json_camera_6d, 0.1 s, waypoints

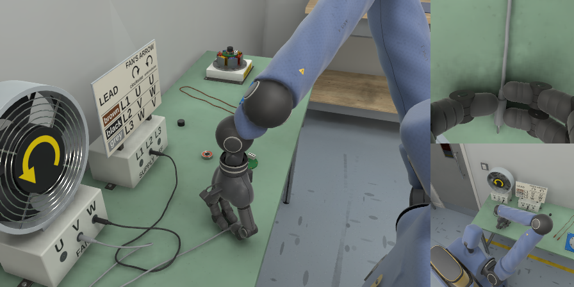R 38 200 879, 0 83 56, -57 -46 68, 4, tips 0 -16 159, 15 10 160, -15 12 160. Base. Camera 1517, -1 -82 -57
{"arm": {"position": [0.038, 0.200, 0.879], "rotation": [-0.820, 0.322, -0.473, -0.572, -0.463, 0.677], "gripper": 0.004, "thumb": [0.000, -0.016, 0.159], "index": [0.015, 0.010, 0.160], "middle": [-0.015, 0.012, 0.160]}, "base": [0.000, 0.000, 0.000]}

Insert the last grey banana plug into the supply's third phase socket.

{"arm": {"position": [0.038, 0.200, 0.879], "rotation": [-0.825, 0.320, -0.465, -0.564, -0.462, 0.684], "gripper": 0.000, "thumb": [0.000, -0.012, 0.156], "index": [0.015, 0.008, 0.158], "middle": [-0.015, 0.009, 0.158]}, "base": [0.000, 0.000, 0.000]}
